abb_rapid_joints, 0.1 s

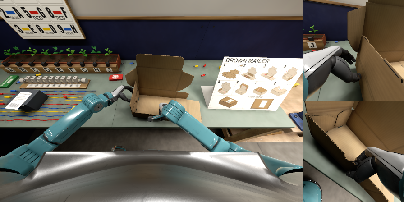R joints 15 16 -51 119 0 -96 54, 335 -56 19, -17 4 -99, 99 1 -17, 0, tips 17 30 123, 21 42 122, 4 41 121. L joints 12 39 -34 111 37 -37 57, 447 112 68, 8 -71 -70, -100 -5 -6, 44, tips 13 -21 124, 21 -79 125, 4 -81 125. Torso joints 473. Base. Head 0 57. Camera 94 1 566, 54 0 -84, 0 -100 0
T_ROB_R: MoveAbsJ [15.4,16.0,-50.7,119.1,0.3,-96.4,53.5], vmax, fine, tool0;
T_ROB_R: g_MoveTo 0.0;
T_ROB_R: Set_thumb [16.6,29.8,122.9];
T_ROB_R: Set_index [20.5,41.6,122.3];
T_ROB_R: Set_middle [4.4,40.7,121.1];
T_ROB_L: MoveAbsJ [12.1,38.5,-33.7,110.6,37.1,-36.8,56.8], vmax, fine, tool0;
T_ROB_L: g_MoveTo 43.8;
T_ROB_L: Set_thumb [13.0,-21.2,123.9];
T_ROB_L: Set_index [21.0,-79.5,125.1];
T_ROB_L: Set_middle [4.0,-80.6,125.1];
Set_torso [472.6];
Set_base [0.0,0.0,0.0];
Set_head [0.1,57.2];

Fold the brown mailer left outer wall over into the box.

T_ROB_R: MoveAbsJ [14.8,16.2,-51.2,118.2,0.0,-95.3,53.8], vmax, fine, tool0;
T_ROB_R: Set_thumb [19.9,65.5,106.7];
T_ROB_R: Set_index [16.7,21.1,108.6];
T_ROB_R: Set_middle [5.8,35.1,117.6];
T_ROB_L: MoveAbsJ [3.4,35.0,-29.7,116.2,22.0,-34.7,59.0], vmax, fine, tool0;
T_ROB_L: g_MoveTo 57.1;
T_ROB_L: Set_thumb [24.9,-7.8,124.9];
T_ROB_L: Set_index [21.0,-79.8,125.1];
T_ROB_L: Set_middle [4.0,-80.4,125.0];
Set_base [0.2,0.0,0.0];
